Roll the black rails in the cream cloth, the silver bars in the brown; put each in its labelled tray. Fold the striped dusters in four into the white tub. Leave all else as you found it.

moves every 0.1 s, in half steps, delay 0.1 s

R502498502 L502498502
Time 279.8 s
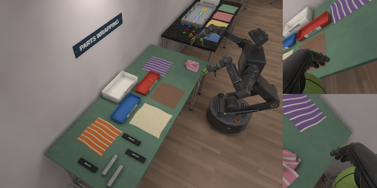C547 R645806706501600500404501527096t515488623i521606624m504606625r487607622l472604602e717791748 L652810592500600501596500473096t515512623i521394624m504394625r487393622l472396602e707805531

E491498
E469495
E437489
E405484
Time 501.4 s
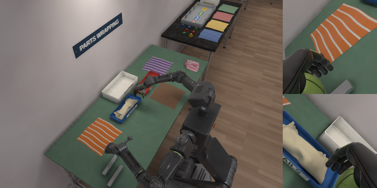C547 R491821536500600500407500536058t508499624i521572625m504572625r487572622l472570610e581789562 L450833410500600500579500439050t515486624i521421625m504421625r488420621l473418609e519785338

L482532455500484500500
L489524467500488500500
L493512481
L500504493
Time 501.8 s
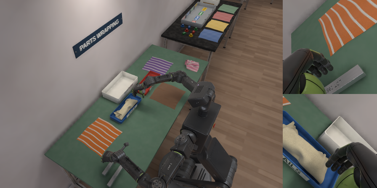C547 R491821536500600500407500536058t508499624i521572625m504572625r487572622l472570610e581789562 L445840400500600500586500449050t515486624i521421625m504421625r488420621l473418609e522784336

hold
L503496501501498502500
hold
hold
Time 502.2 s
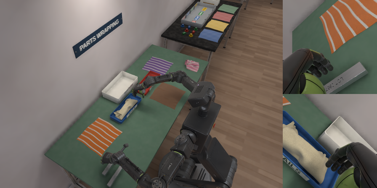C547 R491821536500600500407500537058t508499624i521572625m504572625r487572622l472570610e581789562 L445841399500600500587500450050t515486624i521421625m504421625r488420621l473418609e522784336

hold
L501504502
L501510502
L500516500
L500520500
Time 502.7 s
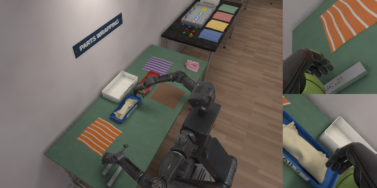C547 R491821536500600500407500537058t508499624i521572625m504572625r487572622l472570610e581789562 L445842400500600500587500450050t515486624i521421625m504421625r488420621l473418609e522784336

L500522500
L501522497497498499500
L502516499
L501510502
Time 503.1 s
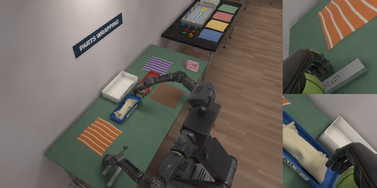C547 R491821536500600500407500536058t508499624i521572625m504572625r487572622l472570610e581789562 L444847399500600500587500451050t515486624i521421625m504421625r488420621l473418609e521785336

hold
hold
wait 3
L502496499
hold
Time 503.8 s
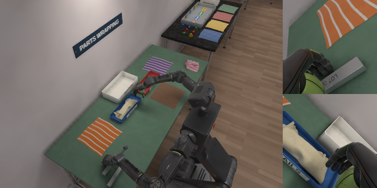C547 R491821536500600500407500536058t508499624i521572625m504572625r487572622l472570610e581789562 L444849399500600499587499451050t515486624i521421625m504421625r488420621l473418609e520786337

L503496501
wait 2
Lt500494500i500505500m500505500r500505500l500504500
hold
Lt500494500i500505500m500505500r500505500l500504500
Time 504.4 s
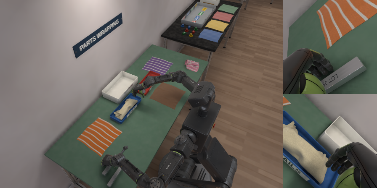C547 R491821536500600500407500537058t508499624i521572625m504572625r487572622l472570610e581789562 L444849399500600499587499451048t515485624i521421625m504422625r488421621l473419609e520786337

Lt500496500i500505500m500505500r500505500l500504500
Lt500496500i500505500m500505500r500505500l500504500
Li500505500m500505500r500505500l500504500
Lt500496500i500505500m500505500r500505500l500505500
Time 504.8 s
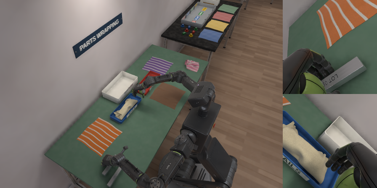C547 R491821536500600500407500537058t508499624i521572625m504572625r487572622l472570610e581789562 L444849399500600499587499451034t515478624i521428625m504429625r488428621l473425609e520786337

Lt500496500i500505500m500505500r500505500l500505500
Lt500496500i500505500m500505500r500504500l500505500
Lt500496500i500505500m500502500r500504500l500505500
Lt500496500i500499500m500499500r500504500l500505500
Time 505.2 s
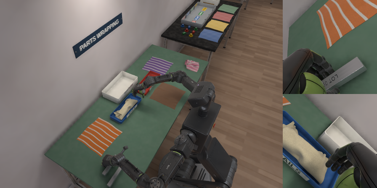C547 R491821536500600500407500537058t508499624i521572625m504572625r487572622l472570610e581789562 L444849399500600499587499451025t515474624i521434626m504434625r488434621l473430609e520786337

Lt500496500i500498500r500504500l500505500
Lt500495499i500504499m500502500r500501500l500506500
Lt501486496i500510498m500506499r500502499
Lt502477492i499515496m500508498r500504499
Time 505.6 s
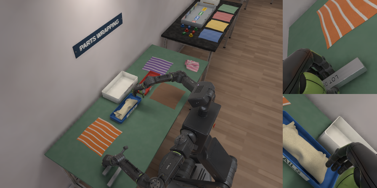C547 R491821536500600500407500536058t508499624i521572625m504572625r487572622l472570610e581789562 L444849399500600499587499451022t515472625i521434626m504434625r488436622l473437609e520786337

Lt503476491m500507497
Lt502475491i499515495m500508497r500504499l500502500
Lr500504499
hold
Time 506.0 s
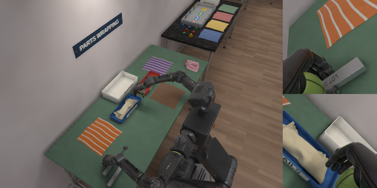C547 R491821536500600500407500537058t508499624i521572625m504572625r487572622l472570610e581789562 L444849399500600499587499451018t515470624i521437625m504436625r487437622l473440609e520786337

hold
L502492499
L502488496
L500486493501500502500
L501486486
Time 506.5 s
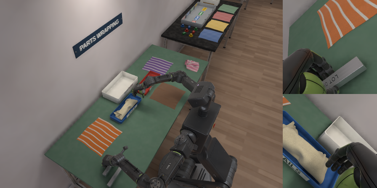C547 R491821536500600500407500536058t508499624i521572625m504572625r487572622l472570610e581789562 L444848398500600499587499451018t515470624i521437626m503437625r487437622l473441609e521785336

L503490470
L503492456
L503494456
L504494465502502499500
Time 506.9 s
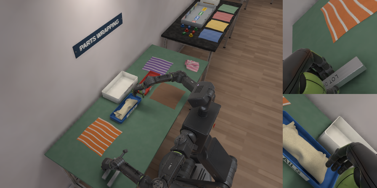C547 R491821536500600500407500536058t508499624i521572625m504572625r487572622l472570610e581789562 L444847391500600500587500451018t515470624i521437626m503437625r487437622l473441609e524782334

L503498477
L502504487
L504504495
L503502498
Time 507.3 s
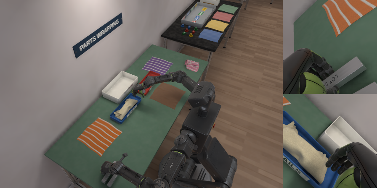C547 R491821536500600500407500537058t508499624i521572625m504572625r487572622l472570610e581789562 L444848386501600501587500450018t515470624i521437626m503437625r487437622l473441609e526780333

hold
hold
hold
L504498502499500503500
L505498504t500476491r501504499
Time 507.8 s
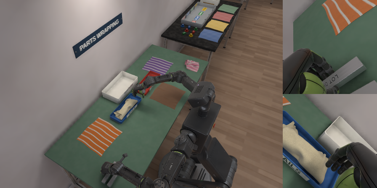C547 R491821536500600500407500537058t508499624i521572625m504572625r487572622l472570610e581789562 L444849386501600501587500450018t515470624i521437626m503437625r487437622l473441609e526781333

L505498504
hold
hold
L503498501t500487497i500508498m501504499r500502499
Lt501500500i500501500m500501500r499500500
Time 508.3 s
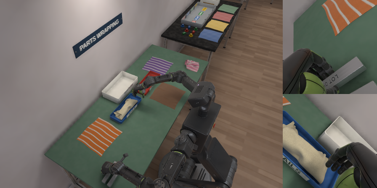C547 R491821536500600500407500536058t508499624i521572625m504572625r487572622l472570610e581789562 L444849387499600500587501450019t515471624i521436626m504436625r488437622l473441609e526780333

Lt500502500i500498500m500498500r500498500l500498500
Lt500504500i500496500m500496500r500496500l500495500
Lt500504500i500495500m500495500r501495500l500494500
Lr500496500
Lr500497500l500492500
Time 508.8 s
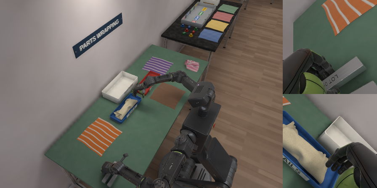C547 R491821536500600500407500537058t508499624i521572625m504572625r487572622l472570610e581789562 L444849387500600500587501450028t515475625i521432626m504432626r488433622l473436609e526780333

hold
hold
Lt500499500
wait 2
L503490501i500501500
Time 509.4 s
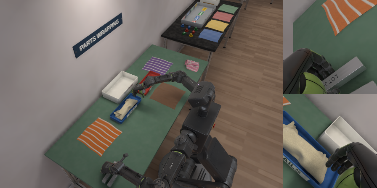C547 R491821536500600500407500536058t508499624i521572625m504572625r487572622l472570610e581789562 L444849387499600500587501450029t516475625i521431626m504431626r488431622l473429609e526780333

L503480501
L502472499498502501500
L502468499
L502474499499500498500
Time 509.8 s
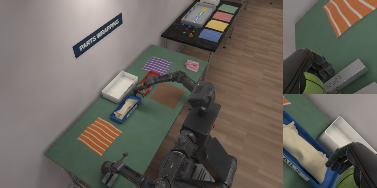C547 R491821536500600500407500536058t508499624i521572625m504572625r487572622l472570610e581789562 L444845386499600500586500449029t516475625i521431626m504431626r488431622l473429609e527780333

L502480499
L501488502
hold
hold
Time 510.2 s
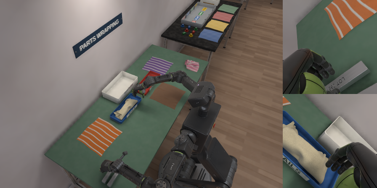C547 R491821536500600500407500537058t508499624i521572625m504572625r487572622l472570610e581789562 L444842386500600499586500449029t516475625i521432626m504431626r488431622l473429609e527779332

hold
L504496500t499511500i500489500m500489500r500489500l500489500
L506496499t499523500i500477500m500477500r500478500l499478499
L508496498t500531500i500470500m500476501r500475501l498473495
L510494496m500478499r500481499l499482494
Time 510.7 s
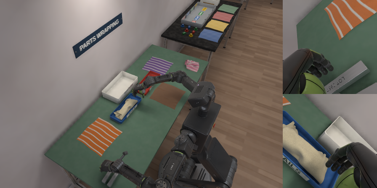C547 R491821536500600500407500536058t508499624i521572625m504572625r487572622l472570610e581789562 L445842386500600499586500449069t515495625i521410627m504411626r487411623l472408608e528779332

L509494495i500489499r500487499l500491496e507502496
L509494495
L508494498
L508496498
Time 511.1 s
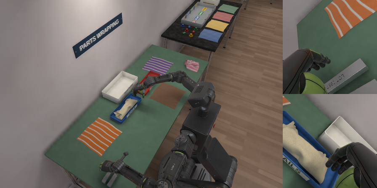C547 R491821536500600500407500537058t508499624i521572625m504572625r487572622l472570610e581790562 L446841385500600499586500449093t515508624i521399626m504399625r487399622l472400604e529779332

L508498498
L508498498
L508496498503500501500
L510496496
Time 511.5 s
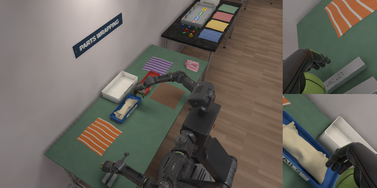C547 R491821536500600500407500537058t508499624i521572625m504572625r487572622l472570610e581790562 L447841384500600500586500449093t515508624i521399626m504399625r487398622l472399604e530778331

L510496496
L508498498
L506500499
L506502499
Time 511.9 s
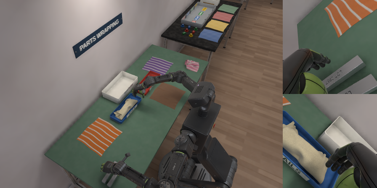C547 R491821536500600500407500536058t508499624i521572625m504572625r487572622l472570610e581790562 L448841383500600501586501449093t515508624i521399626m504399625r487398622l472399604e532777330

L508502498
L508502498
L506502499
L504500500
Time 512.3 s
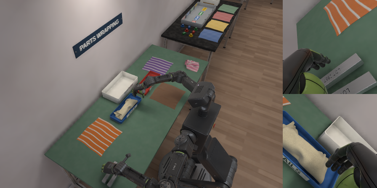C547 R491821536500600500407500537058t508499624i521572625m504572625r487572622l472570610e581790562 L449842383500600501586500449093t515508624i521399626m504399625r487398622l472399604e532776330

hold
hold
L503502501
L502508499
L502514499
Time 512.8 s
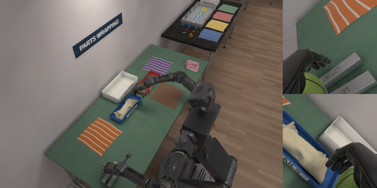C547 R491821536500600500407500536058t508499624i521572625m504572625r487572622l472570610e581790562 L450843383500600501586500449093t515508624i521399626m504399625r487398622l472399604e532776330

L503516501
L503518501498500501500
L502516499
L503512501500498500500
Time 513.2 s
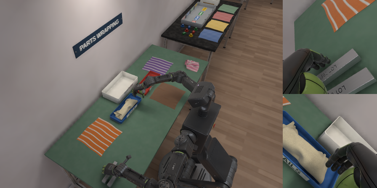C547 R491821536500600500407500536058t508499624i521572625m504572625r487572622l472570610e581790562 L450848383500600500586500449093t515508624i521399626m504399625r487398622l472399604e532777330

L503508501
hold
hold
L503498501
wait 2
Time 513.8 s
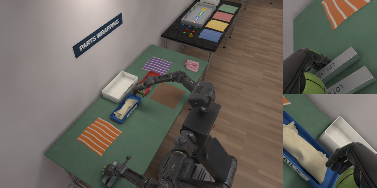C547 R491821536500600500407500536058t508499624i521572625m504572625r487572622l472570610e581790562 L450850382500600500587500450093t515508624i521399626m504399625r487398622l472399604e531777331

hold
Lt500496500i500502500m500505500r500505500l500504502
hold
Lt500496499i500503499m500505500r500505500
Lt500496499i500503499m500505500r500505500l500503501
Lt500495500i500503500m500505500r500505500l500503501
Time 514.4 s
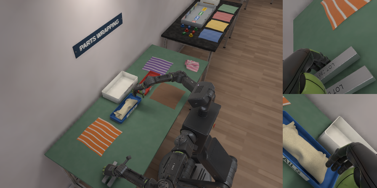C547 R491821536500600500407500537058t508499624i521572625m504572625r487572622l472570610e581790562 L450850382500600500587500450085t515503625i521402626m504404625r487403622l472402606e531777331

Lt499493500i500505500m500505500r500505500
Lt499493500i500506500m500505500r500505500l500508503
Lt500494500m500505500r500505500l500512502
Lt500494500i500505500m501500500r500505500
